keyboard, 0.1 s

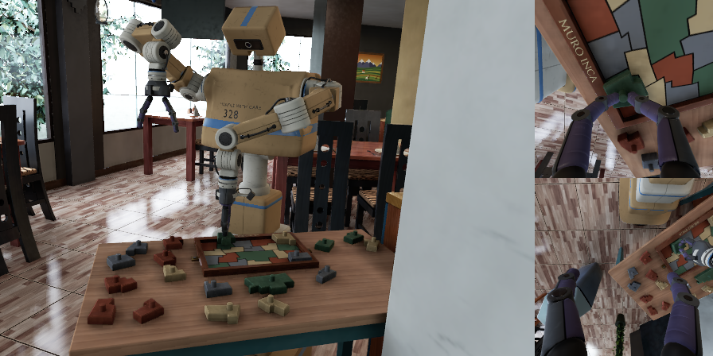R -355 171 1371, 0 100 0, 91 0 -41, 126, tips 0 -74 146, 0 74 147. L -110 482 1252, -2 100 0, -4 0 -100, 8, tips 0 12 146, 0 -13 146. Base. Camera 1261, 1 23 97, 100 -5 0

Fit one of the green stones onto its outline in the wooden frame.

L> a1 f4 x8
